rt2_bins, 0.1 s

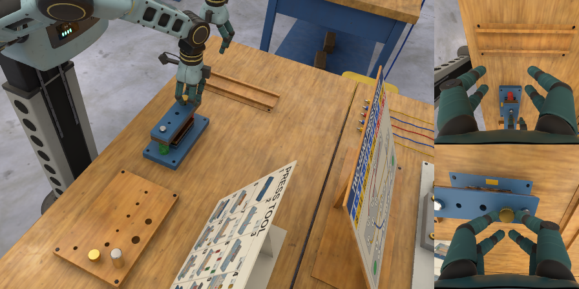R 437 49 138, 0 0 -100, -11 99 0, 22, tips 18 -19 131, 19 19 131, -19 10 129, -19 -11 128. L 397 263 191, 0 0 -100, 100 1 0, 66, tips 19 41 131, 19 -41 131, -19 -41 131, -19 41 131. Camera 791 -629 803, -24 62 -74, 90 43 7

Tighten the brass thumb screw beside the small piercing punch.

0 128 128 127 128 127 128 195 128 126 128 128 130 128 128 130 128 128 126 128 128 128 128 128 128 128 103 128 128 128 128 128 128 128 128 128 128 128 128
